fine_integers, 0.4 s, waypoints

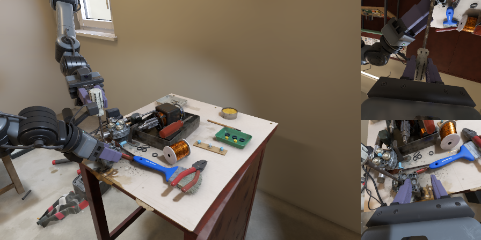R 304 56 57, 5 72 -70, 100 -8 -2, 50. L 254 76 186, 92 -31 -26, 32 95 0, 28. Base. Camera 768 -255 440, -51 72 -47, 81 59 1
30376,5591,5711,-18328,-16769,-7589,5022,25439,7554,18595,2937,18173,-2280,2781,0,0,0

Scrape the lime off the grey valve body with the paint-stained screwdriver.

30308,5458,5076,-18456,-16918,-7609,4999,25369,6593,20589,2935,18151,-2266,0,-6,-10,0
